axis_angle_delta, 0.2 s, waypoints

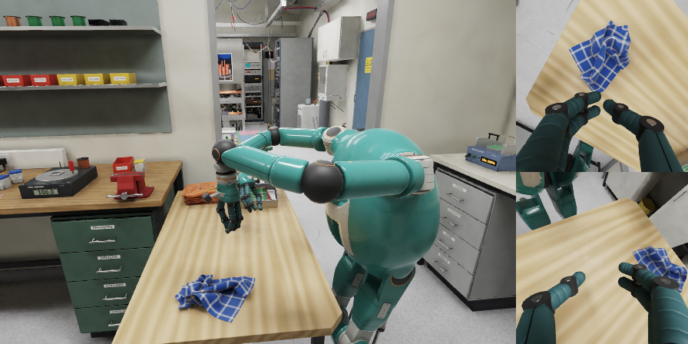R 403 -136 164, -22 58 -79, 61 71 35, 47, tips 0 -33 146, 12 32 147, -12 31 147. L 530 108 226, 0 0 -100, 49 -87 0, 2, tips 0 10 144, 12 -9 147, -12 -9 147. Base. Camera 585 909 668, -17 -93 -32, -98 19 -2

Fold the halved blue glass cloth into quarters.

right position: 0.3 1.3 -0.6; rotation: -0.87 -0.40 0.29 3.5; gripper: 4.5; thumb: 0.0 0.1 0.0; index: 0.0 -0.1 -0.1; middle: 0.0 -0.1 -0.1
left position: 0.2 1.7 -1.6; rotation: 0.07 0.00 -1.00 8.0; gripper: 1.6; thumb: 0.0 0.8 0.1; index: 0.0 -0.7 0.0; middle: 0.0 -0.7 0.0
base: 0.0 0.0 0.0
